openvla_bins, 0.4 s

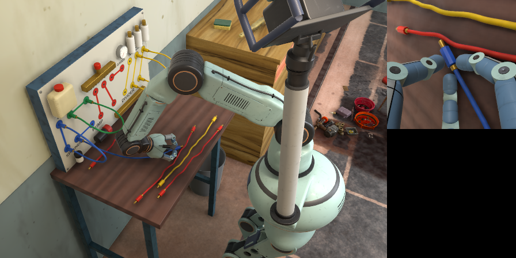R -84 76 1487, 54 13 83, -50 84 19, 17, tips 0 -18 146, 15 6 146, -15 6 146. Base. Camera 1948, 1 -72 -70

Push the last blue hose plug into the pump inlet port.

128 128 128 128 128 128 0 128 129 128 123 125 126 141 124 121 128 128 128
